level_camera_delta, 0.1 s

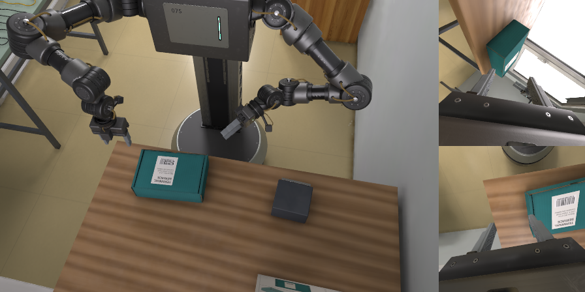R -404 1069 684, 0 100 0, 99 0 -13, 70. L -30 1110 730, -78 30 -55, -5 -91 -42, 70. Base. Camera 1239, -4 85 52, 100 5 0

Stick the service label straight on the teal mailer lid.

R500500500 L508497501500501500500 B500500500
